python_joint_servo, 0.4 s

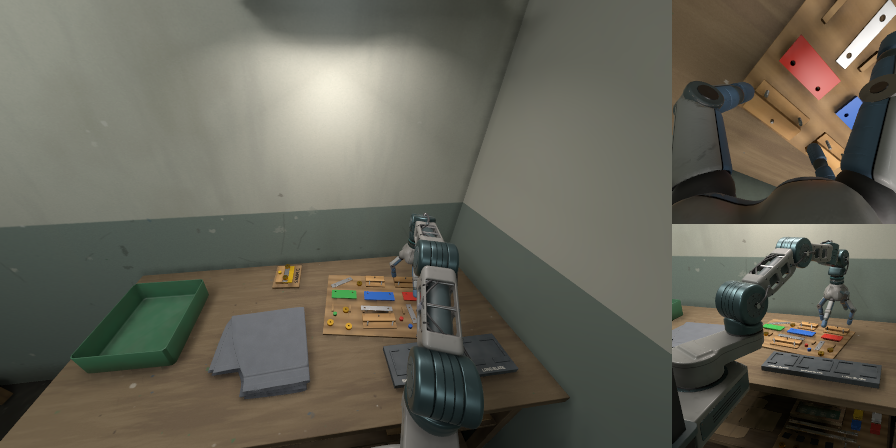R joints 25 -6 59 50 1 72 -99, 702 -248 75, -1 0 -100, 20 98 0, 102, tips 0 -61 157, 124 0 138, 0 61 157, -124 0 138. Torso joints 577. Base. Camera 29 152 772, 85 -10 -52, -12 -99 0
arm.servo_j([0.441, -0.098, 1.026, 0.870, 0.010, 1.256, -1.723])
arm.gripper.move(0.102)
arm.move_thumb(0.000, -0.061, 0.157)
arm.move_index(0.124, 0.000, 0.138)
arm.move_middle(0.000, 0.061, 0.157)
arm.move_ring(-0.124, 0.000, 0.138)
torso.move(0.577)
base.move(0.000, 0.000, 0.000)

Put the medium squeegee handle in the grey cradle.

arm.servo_j([0.414, -0.067, 1.179, 0.610, 0.011, 1.354, -1.768])
arm.gripper.move(0.103)
